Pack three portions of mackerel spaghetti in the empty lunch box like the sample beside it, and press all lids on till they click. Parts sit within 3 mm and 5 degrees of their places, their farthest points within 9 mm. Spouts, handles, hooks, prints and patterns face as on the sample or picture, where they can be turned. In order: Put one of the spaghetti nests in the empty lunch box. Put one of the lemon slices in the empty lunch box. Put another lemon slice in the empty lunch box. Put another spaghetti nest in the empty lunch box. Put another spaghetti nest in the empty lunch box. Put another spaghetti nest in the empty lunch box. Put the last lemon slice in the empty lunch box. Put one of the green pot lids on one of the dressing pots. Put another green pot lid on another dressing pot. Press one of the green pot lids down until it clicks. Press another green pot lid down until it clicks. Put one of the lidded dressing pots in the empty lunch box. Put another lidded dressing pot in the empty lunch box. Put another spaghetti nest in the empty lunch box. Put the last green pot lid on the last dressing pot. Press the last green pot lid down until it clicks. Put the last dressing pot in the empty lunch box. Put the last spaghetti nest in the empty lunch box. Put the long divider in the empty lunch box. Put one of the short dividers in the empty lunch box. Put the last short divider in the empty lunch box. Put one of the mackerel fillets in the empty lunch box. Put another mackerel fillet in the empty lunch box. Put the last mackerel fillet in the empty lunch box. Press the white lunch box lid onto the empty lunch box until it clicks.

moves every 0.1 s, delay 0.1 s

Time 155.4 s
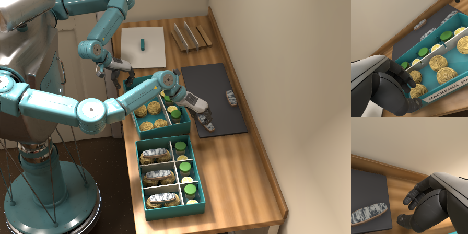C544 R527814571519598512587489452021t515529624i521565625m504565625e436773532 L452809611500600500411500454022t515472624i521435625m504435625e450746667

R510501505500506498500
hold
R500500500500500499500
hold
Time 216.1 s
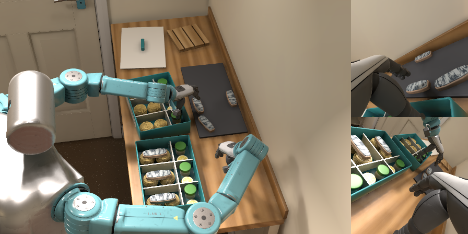C544 R545810510500600500460500592096t515489623i521605624m504605625e519768430 L515819591518597519434526429096t515512623i521399626m504395625e417770565

L499506501
L499506500
L500506500
L500506500
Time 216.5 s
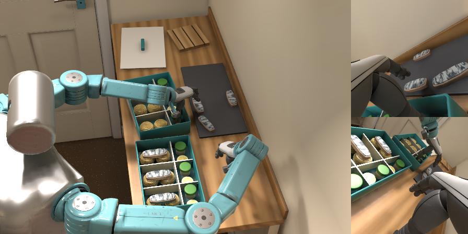C544 R545810510500600500460500592096t515489623i521605624m504605625e519768430 L515822592518597519434526429096t515512623i521399626m504395625e417771564

L500506500
L499505501
L500503500
L500501500
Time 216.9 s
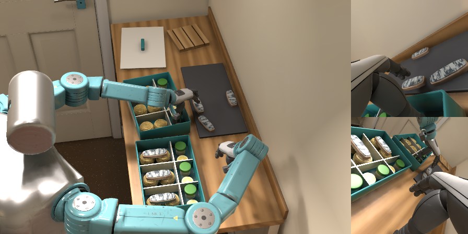C544 R545810510500600500460500592096t515489623i521605624m504605625e519768430 L514824592518597519434526429096t515512623i521399626m504395625e417773564

hold
hold
L500500502
L499500504
L499500504
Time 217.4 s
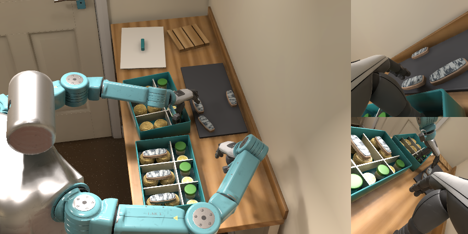C544 R545810510500600500460500592096t515489623i521605624m504605625e519768430 L514824592518597519434526429096t515512623i521399626m504395625e417773564

L499500504
L499500503
L499500503
hold
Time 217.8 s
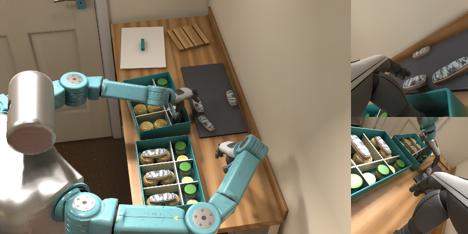C544 R545810510500600500460500592096t515489623i521605624m504605625e519768430 L514824593518597519434526429096t515512623i521399626m504395625e416773564

hold
hold
L501498498
L501494497
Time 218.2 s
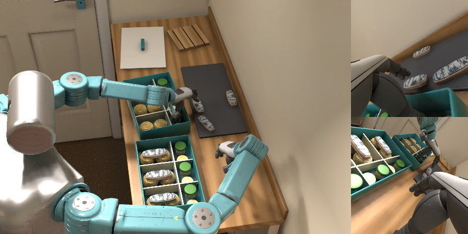C544 R545810510500600500460500592096t515489623i521605624m504605625e519768430 L514824594518597519434526429096t515512623i521399626m504395625e416773564

L501484496e500488503
L500476495499500501500
L500472487499501502500
L500474478498503502500
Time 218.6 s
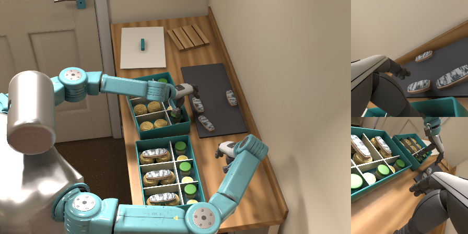C544 R545810510500600500460500592096t515489623i521605624m504605625e520768430 L514817592517597518434525429096t515512623i521399626m504395625e416769565

L501481466497504503500
L501490456496505504500
L502500444495506505500e509494490
L502506436495506506500
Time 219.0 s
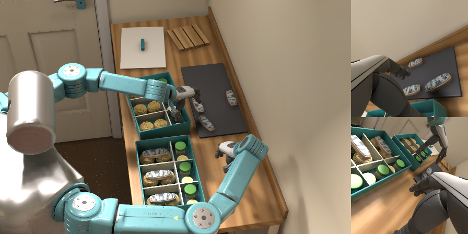C544 R545810510500600500460500592096t515489623i521605624m504605625e519768430 L514810575514598513428519433096t515512623i521399626m504395625e417764565

L502508432495507507500
L502508433494507507500
L501507441495506506500
L501506449496505505500
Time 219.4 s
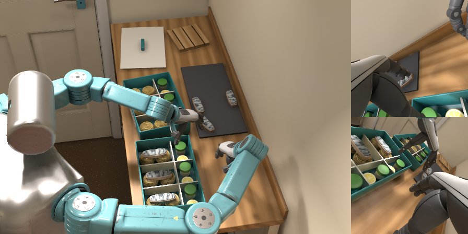C544 R545810510500600500460500592096t515489623i521605624m504605625e520768430 L515813547505600504421506439096t515512623i521399626m504395625e423764557

L501505462497504504500
L501504474498503503500e507498486
L500502486
hold
